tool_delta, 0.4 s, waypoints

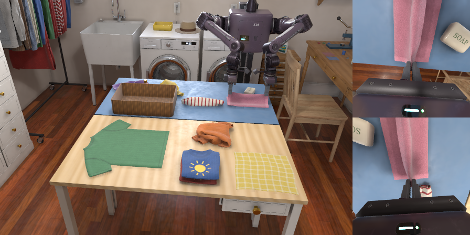R 337 799 1643, 0 100 0, -10 0 -100, 4. L 558 800 1623, 0 100 0, 9 0 100, 4. Base. Camera 870, 0 51 86, 100 0 0

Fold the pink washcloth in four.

R499479524500500500501 L500522523500500500501 B500500500
